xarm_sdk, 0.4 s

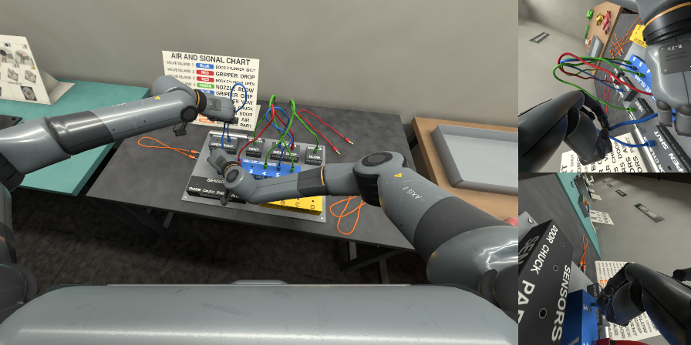R 573 134 89, 63 -6 -78, 51 79 35, 0, tips 13 42 121, 24 47 122, 6 67 128, -13 56 120. L 652 113 223, 55 0 -83, -1 100 -1, 0, tips 18 -37 109, 24 -51 110, 6 -45 64, -14 -42 56. Base. Head 0 57. Camera 120 0 714, 54 0 -84, 0 -100 0
right.set_servo_cartesian([573.4, 134.3, 89.3, 155.9, 31.8, 133.9])
right.set_gripper_position(0)
right.move_thumb(13.0, 41.7, 121.1)
right.move_index(23.6, 47.5, 121.8)
right.move_middle(5.6, 67.1, 127.8)
right.move_ring(-13.3, 55.5, 120.2)
left.set_servo_cartesian([651.9, 112.9, 222.6, -179.5, 33.5, -179.4])
left.set_gripper_position(0)
left.move_thumb(17.8, -37.0, 108.5)
left.move_index(24.3, -51.4, 109.8)
left.move_middle(5.6, -44.8, 63.6)
left.move_ring(-13.5, -42.5, 56.2)
base.move(0.0, 0.0, 0.0)
head.move(0.0, 57.3)

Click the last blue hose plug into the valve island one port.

right.set_servo_cartesian([573.7, 134.9, 92.7, 159.5, 32.0, 135.3])
right.set_gripper_position(228)
right.move_thumb(16.5, 26.2, 123.9)
right.move_index(25.0, 67.1, 124.7)
right.move_middle(5.6, 67.2, 124.8)
right.move_ring(-14.8, 68.0, 120.5)
left.set_servo_cartesian([652.1, 113.1, 222.4, -179.6, 33.4, -179.4])
left.move_thumb(18.5, -44.2, 105.1)
left.move_index(24.3, -43.6, 104.8)
left.move_middle(5.6, -44.8, 63.5)
left.move_ring(-13.4, -42.4, 56.4)
base.move(0.1, 0.0, 0.0)
